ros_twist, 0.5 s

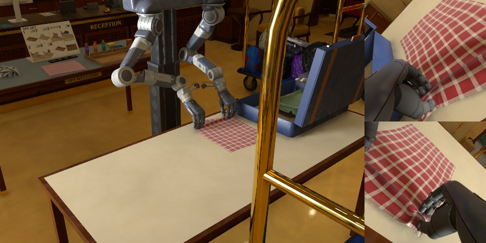R 322 -109 16, 0 3 -100, 99 10 1, 15, tips 15 29 125, 21 57 126, 4 61 126, -12 55 122, -28 61 110. L 336 76 15, 1 2 -100, -100 10 -1, 16, tips 15 -27 125, 21 -60 125, 4 -57 125, -12 -57 122, -27 -60 109. Base. Camera 1635 -1235 866, -71 55 -43, 62 78 -2

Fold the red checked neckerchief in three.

right_twist: {linear: {x: 0.000, y: 0.000, z: 0.000}, angular: {x: 0.00, y: 0.00, z: 0.00}}
right_gripper: {position: 0.000}
right_thumb: {thumb_x: 0.000, thumb_y: 0.008, thumb_z: -0.001}
right_index: {index_x: 0.000, index_y: -0.014, index_z: -0.002}
right_middle: {middle_x: 0.000, middle_y: -0.018, middle_z: -0.001}
right_ring: {ring_x: 0.000, ring_y: -0.013, ring_z: -0.002}
right_little: {little_x: 0.001, little_y: -0.018, little_z: -0.001}
left_twist: {linear: {x: 0.000, y: -0.002, z: 0.002}, angular: {x: 0.00, y: 0.00, z: 0.00}}
left_gripper: {position: 0.000}
left_thumb: {thumb_x: 0.000, thumb_y: -0.015, thumb_z: 0.000}
left_index: {index_x: 0.000, index_y: 0.017, index_z: 0.000}
left_middle: {middle_x: 0.000, middle_y: 0.016, middle_z: 0.001}
left_ring: {ring_x: 0.000, ring_y: 0.017, ring_z: 0.000}
left_little: {little_x: -0.001, little_y: 0.017, little_z: 0.000}
cmd_vel: {linear: {x: 0.000, y: 0.000}, angular: {z: 0.000}}
